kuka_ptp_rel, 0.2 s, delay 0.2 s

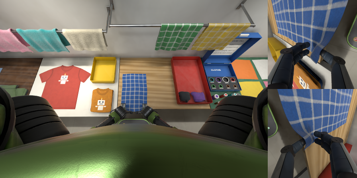R joints -46 -25 91 0 -67 46, 290 -97 33, 64 0 -77, 77 0 64, 9, tips 0 -14 145, 12 12 146, -12 13 147. L joints -46 -25 91 0 -67 46, 290 95 33, 63 0 -77, -77 0 -63, 15, tips 0 17 146, 12 -15 147, -12 -15 147. Torso joints 816. Base. Head 0 69. Camera 87 0 1016, 36 0 -93, 0 -100 0

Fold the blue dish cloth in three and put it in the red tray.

R: PTP_REL {A1 0.83, A2 -0.66, A3 2.99, A4 2.23, A5 -4.50, A6 -1.51}
R: GRIP(27.6)
R: SET_thumb({thumb_x 0.0, thumb_y -5.4, thumb_z 0.0})
R: SET_index({index_x 0.0, index_y 5.0, index_z 0.0})
R: SET_middle({middle_x 0.0, middle_y 4.3, middle_z -0.1})
L: PTP_REL {A1 0.38, A2 -0.76, A3 2.92, A4 2.17, A5 -4.17, A6 -1.06}
L: GRIP(27.5)
L: SET_thumb({thumb_x 0.0, thumb_y 1.6, thumb_z 0.3})
L: SET_index({index_x 0.0, index_y -2.1, index_z 0.3})
L: SET_middle({middle_x 0.0, middle_y -2.2, middle_z 0.5})
